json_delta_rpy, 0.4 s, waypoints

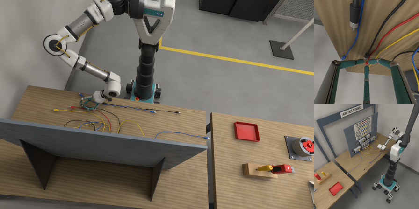R 426 -377 838, 14 -72 -68, 94 -12 32, 15, tips 0 -16 198, 11 6 198, -11 7 198. Base. Camera 911 23 1964, -45 7 -89, -10 99 13

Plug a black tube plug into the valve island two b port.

{"arm": {"position": {"x": -1.4, "y": -0.5, "z": -16.0}, "rotation": {"roll": 0.1, "pitch": 0.0, "yaw": 2.8}, "grip": 0.10, "thumb": {"thumb_x": 0.0, "thumb_y": -0.6, "thumb_z": 1.4}, "index": {"index_x": 3.6, "index_y": 2.4, "index_z": 1.7}, "middle": {"middle_x": -2.8, "middle_y": 1.3, "middle_z": 1.6}}}
